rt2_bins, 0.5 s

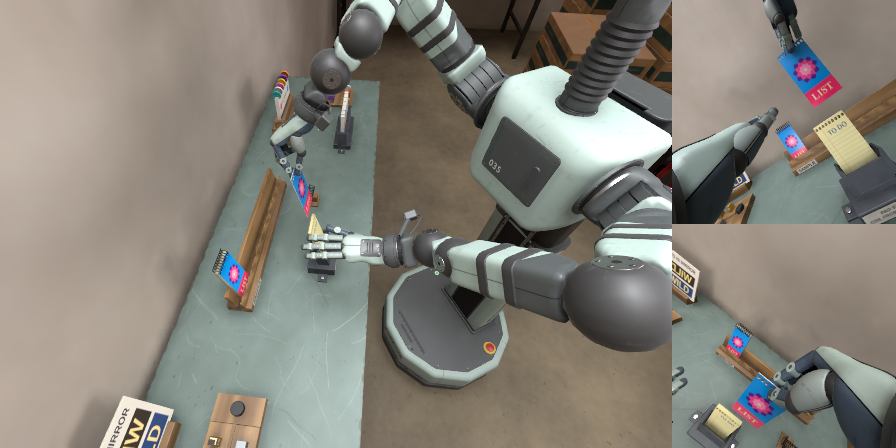R 533 -179 295, 1 29 -96, 85 -51 -15, 0, tips 13 32 105, 20 42 105, 6 42 105, -8 35 48. L 493 -41 158, 34 -43 -83, -83 28 -49, 25, tips 47 -87 62, 22 -120 81, 3 -129 86, -15 -122 82. Base. Camera 648 300 758, -24 -55 -80, -92 40 0

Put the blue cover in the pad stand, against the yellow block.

0 112 154 78 125 122 130 255 128 128 128 128 128 128 128 128 128 128 128 128 128 128 128 128 128 128 177 128 128 128 128 128 128 128 128 128 128 128 128 128 128 128
